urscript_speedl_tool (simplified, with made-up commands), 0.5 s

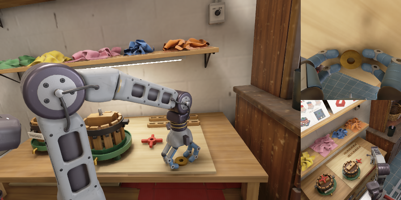R 72 448 570, 0 100 0, 91 0 42, 48, tips 19 -32 130, 18 32 130, -18 32 131, -18 -32 130. Base. Camera 458, -3 31 95, 99 11 0

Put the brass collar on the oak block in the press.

speedl(in_tool([0.000, 0.000, 0.002, 0.00, 0.00, 0.00]), a=5)
rq_move(180)
set_thumb([0.000, 0.010, -0.001])
set_index([0.000, -0.013, 0.000])
set_middle([0.000, -0.013, -0.001])
set_ring([0.000, 0.011, 0.000])
set_base([0.000, 0.000, 0.000])
